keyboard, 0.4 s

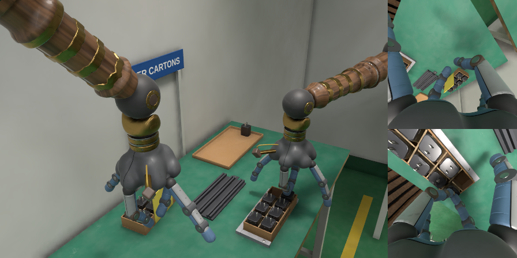R 266 615 793, 0 100 0, 58 0 82, 0, tips 0 -10 178, 115 0 177, 0 8 177, -115 0 177. L -106 483 546, 1 100 1, -58 2 -81, 16, tips 0 18 179, 146 0 158, 0 -17 179, -146 0 157. Camera 682, -2 45 89, 100 4 0

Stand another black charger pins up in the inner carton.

R> r9 w1 q1 z6 thumb 0 -7 0 index 3 0 -1 middle 0 8 1 ring -3 0 -1 L> x1
